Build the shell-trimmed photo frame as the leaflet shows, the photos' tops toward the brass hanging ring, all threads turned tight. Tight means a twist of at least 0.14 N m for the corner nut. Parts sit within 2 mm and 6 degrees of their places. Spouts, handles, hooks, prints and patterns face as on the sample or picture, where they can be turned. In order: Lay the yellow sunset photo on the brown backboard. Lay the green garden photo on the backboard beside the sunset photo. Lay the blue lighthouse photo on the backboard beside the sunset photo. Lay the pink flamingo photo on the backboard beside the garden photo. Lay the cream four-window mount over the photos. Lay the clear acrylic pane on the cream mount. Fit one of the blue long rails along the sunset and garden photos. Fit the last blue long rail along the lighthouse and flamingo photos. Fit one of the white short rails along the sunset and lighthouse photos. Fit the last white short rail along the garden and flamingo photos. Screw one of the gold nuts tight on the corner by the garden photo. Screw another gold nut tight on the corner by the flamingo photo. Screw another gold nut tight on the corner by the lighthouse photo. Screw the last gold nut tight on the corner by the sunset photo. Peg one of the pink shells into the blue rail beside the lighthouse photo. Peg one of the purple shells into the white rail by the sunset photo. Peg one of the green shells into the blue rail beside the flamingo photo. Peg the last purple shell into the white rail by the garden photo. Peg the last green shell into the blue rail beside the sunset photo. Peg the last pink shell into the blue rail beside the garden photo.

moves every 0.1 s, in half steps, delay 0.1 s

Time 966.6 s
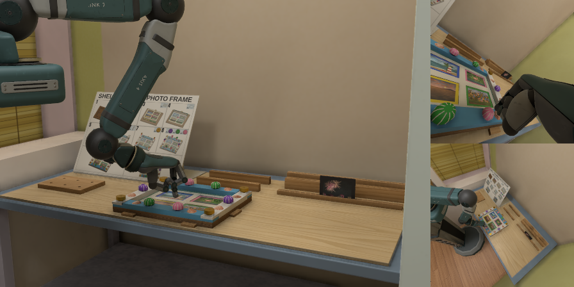C511 R473591563535593513585462537000t521544580i518545623m506544574e469474558

R506516505
R504518504i500501500
R501516501
R500514500
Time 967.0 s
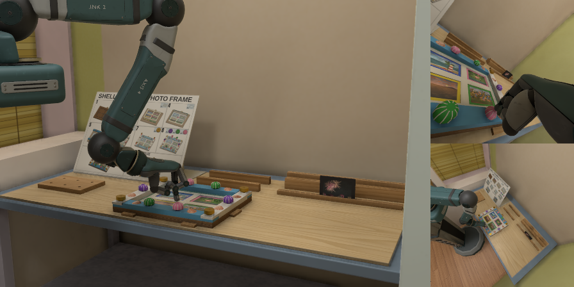C511 R473594563535593513585462537000t521544580i518545623m506544574e469477558

R500514500
R500514500
R500520500
R500524500i499501501
